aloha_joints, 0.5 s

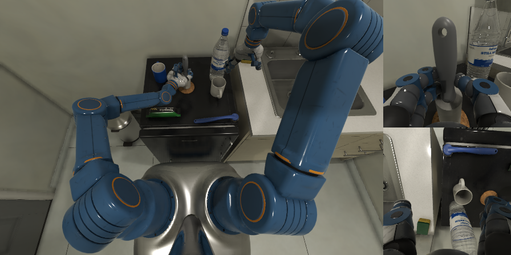R joints 7 46 4 75 -26 60 -81, 575 -246 266, 0 0 -100, 0 100 0, 115, tips 0 -72 116, 15 70 117, -15 70 117. L joints 36 92 45 84 -51 -35 46, 673 14 152, 86 -50 -8, -50 -87 0, 17, tips 0 21 115, 15 -20 117, -15 -19 117. Torso joints 341. Camera 41 -2 802, 41 -1 -91, -3 -100 0
[0.634, 1.614, 0.787, 1.470, -0.887, -0.615, 0.802, 0.15, 0.000, 0.021, 0.115, 0.015, -0.020, 0.117, -0.015, -0.019, 0.117, 0.122, 0.799, 0.062, 1.307, -0.456, 1.054, -1.419, 1.00, 0.000, -0.072, 0.116, 0.015, 0.070, 0.117, -0.015, 0.070, 0.117, 0.341]

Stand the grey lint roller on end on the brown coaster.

[0.637, 1.639, 0.783, 1.446, -0.922, -0.614, 0.821, 0.03, 0.000, 0.000, 0.101, 0.015, -0.001, 0.106, -0.015, -0.001, 0.106, 0.122, 0.799, 0.062, 1.308, -0.456, 1.054, -1.419, 1.00, 0.000, -0.072, 0.116, 0.015, 0.070, 0.117, -0.015, 0.070, 0.117, 0.341]
